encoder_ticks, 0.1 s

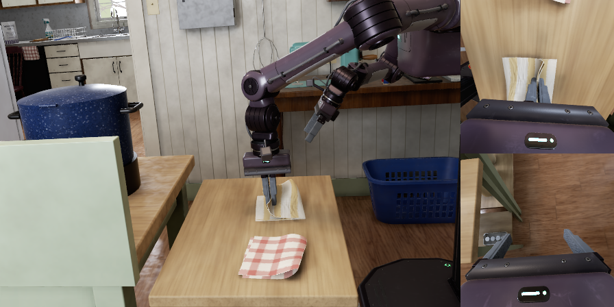R joints 0 44 -45 131 -5 -77 64, 404 -122 794, 56 0 -83, 0 -100 0, 110. L joints 91 48 -118 78 -65 6 31, 513 340 755, -4 1 -100, 100 -2 -4, 3. Torso joints 675. Camera 449 1464 1224, 13 -95 -29, -99 -11 -8
2052,2551,1540,3539,1993,1169,2776,110,3079,2590,702,2940,1307,2119,2399,3,675

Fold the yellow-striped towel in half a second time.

2052,2551,1539,3540,1994,1169,2777,110,3107,2615,710,2967,1251,2155,2391,0,675
